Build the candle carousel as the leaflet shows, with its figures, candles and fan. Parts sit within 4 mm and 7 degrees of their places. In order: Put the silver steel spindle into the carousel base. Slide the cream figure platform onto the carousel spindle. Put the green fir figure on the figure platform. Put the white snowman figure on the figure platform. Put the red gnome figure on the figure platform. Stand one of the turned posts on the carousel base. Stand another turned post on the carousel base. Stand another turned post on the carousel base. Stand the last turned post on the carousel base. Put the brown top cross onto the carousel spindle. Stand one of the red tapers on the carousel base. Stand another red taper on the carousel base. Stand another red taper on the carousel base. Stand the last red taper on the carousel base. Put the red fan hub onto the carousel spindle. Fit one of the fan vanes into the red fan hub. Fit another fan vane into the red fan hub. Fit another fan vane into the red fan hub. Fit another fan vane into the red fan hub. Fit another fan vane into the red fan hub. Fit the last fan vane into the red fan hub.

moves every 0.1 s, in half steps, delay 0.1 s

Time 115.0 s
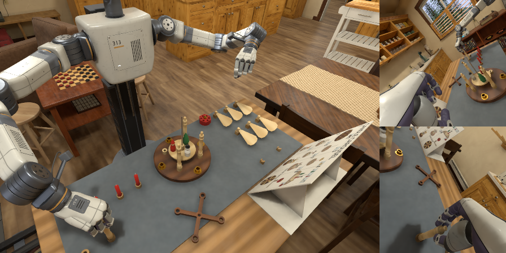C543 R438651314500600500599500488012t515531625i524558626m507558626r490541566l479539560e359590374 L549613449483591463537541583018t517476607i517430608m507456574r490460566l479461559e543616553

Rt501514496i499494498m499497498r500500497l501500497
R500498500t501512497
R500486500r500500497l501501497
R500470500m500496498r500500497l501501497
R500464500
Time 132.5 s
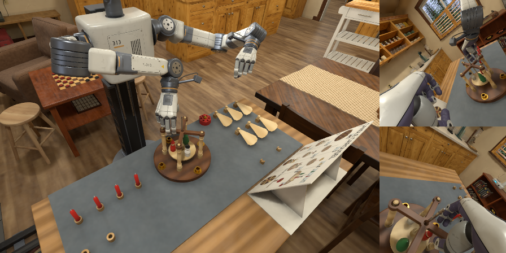C543 R484639400504600497488498401027t514526624i524568625m507568625r490541564l478540558e419564387 L549613449483591463537541583018t517476607i517430608m507456574r490460566l479461559e543616553

R478468482500490500500r500499501e461474490
R460490463500480500500r500499501e436482476
R444508446500472500500l500499501
R432520436500468502500
R425524432500466502500
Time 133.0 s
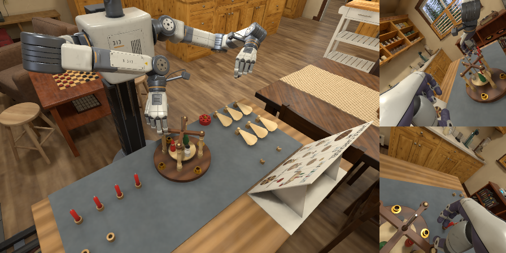C543 R474635391504600498504498400026t515526624i524568625m507567625r490540566l479539559e405559382 L549613449483591463537541583018t517476607i517430608m507456574r490460566l479461559e543616553

R424524430500464502500e370514472
R422522430498462502500e366518483
R424522430498462500500e364524493
R424524430500464500500e364532503
R424524430500464502500e364548512
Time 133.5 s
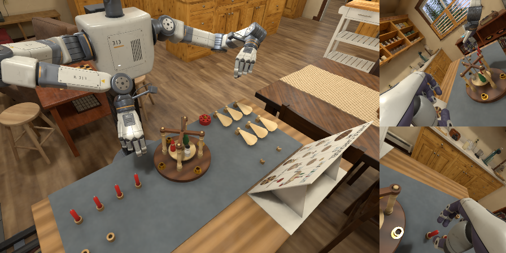C543 R454641373503600499537498407026t515526624i524568625m507567625r490540566l478539560e371564375 L549613449483591463537541583018t517476607i517430608m507456574r490460566l479461559e542616553

R424524430500464502500e369560521
R424524428500464502500e377562529
R422524428498462502500e393552538
R422524430498462502500
R424524428500462500500
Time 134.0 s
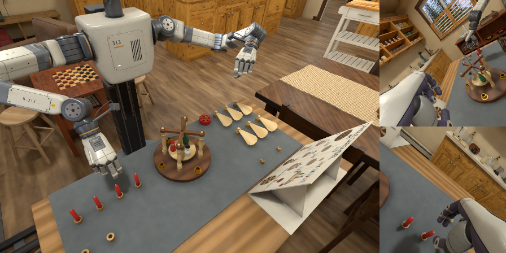C543 R434648354501600500565499424026t515526624i524568625m507567625r490540566l478539560e339578382 L549613449483591463537541583018t517476607i517430608m507456574r490460566l479461559e543616553

R426522427500464500500
R424524430498464502500
R424524430498462502500
R427522431498462502500
R439520443498468502500
